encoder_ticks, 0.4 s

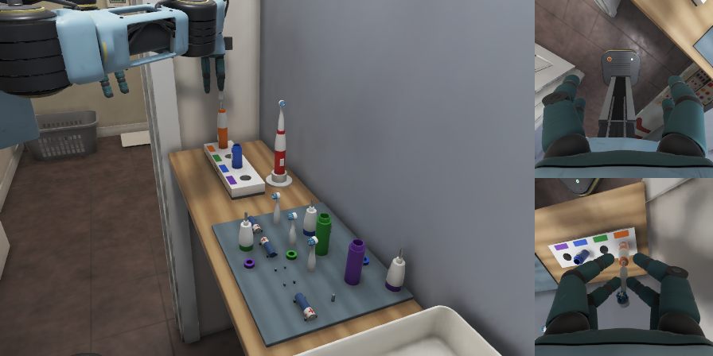R joints 91 9 -82 49 85 -97 -5, 597 -76 213, 0 0 -100, 71 71 0, 23, tips 19 -20 131, 19 20 132, -19 10 129, -19 -11 129. L joints 101 11 -79 115 -74 97 16, 283 -34 278, 0 0 -100, 0 -100 0, 112, tips 19 66 131, 19 -66 131, -19 -66 131, -19 66 131. Torso joints 767. Base. Camera -175 -763 494, 73 48 -48, 56 -83 2
3079,2146,1118,2607,3012,947,1996,23,19,-20,131,19,20,132,-19,10,129,-19,-11,129,3198,2175,1152,3362,1202,3155,2234,112,19,66,131,19,-66,131,-19,-66,131,-19,66,131,767,0,0,2048

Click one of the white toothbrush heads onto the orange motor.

3062,2149,1114,2614,3004,962,2009,23,19,-20,131,19,20,131,-19,-8,119,-19,7,119,3198,2175,1152,3362,1202,3155,2234,112,19,66,131,19,-66,131,-19,-66,131,-19,66,131,767,0,0,2048
